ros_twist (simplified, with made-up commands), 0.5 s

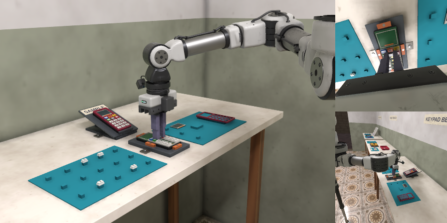R 696 34 39, 0 0 -100, 0 -100 0, 12. Base. Camera 75 740 386, 61 -74 -29, -77 -64 -1

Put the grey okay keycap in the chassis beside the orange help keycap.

twist: {linear: {x: 0.000, y: 0.000, z: 0.006}, angular: {x: 0.00, y: 0.00, z: 0.00}}
gripper: {position: 0.020}
cmd_vel: {linear: {x: 0.000, y: 0.000}, angular: {z: 0.000}}
